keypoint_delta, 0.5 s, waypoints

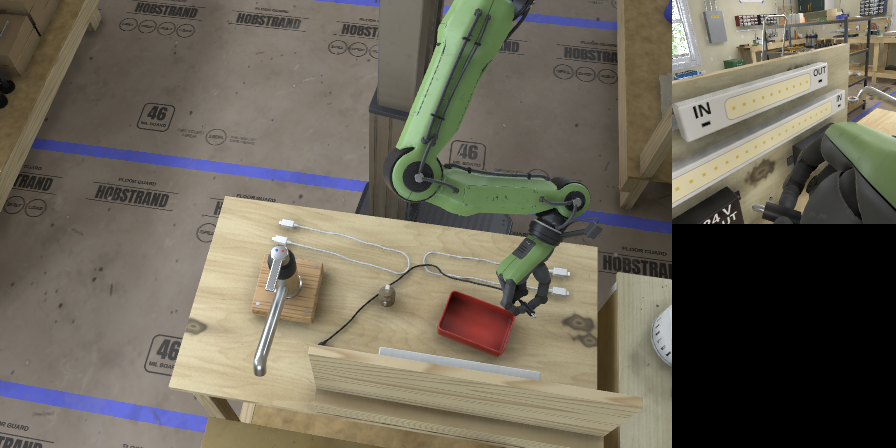R 301 1217 477, 13 77 -63, -94 -11 -33, 1, tips 18 35 106, 20 56 108, 6 45 63, -10 43 55. Base. Camera 1393, -3 88 48, 100 4 0

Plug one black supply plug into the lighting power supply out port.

R516554431443508502450510517t503515492i501487492m500500500r500500500 B500500500
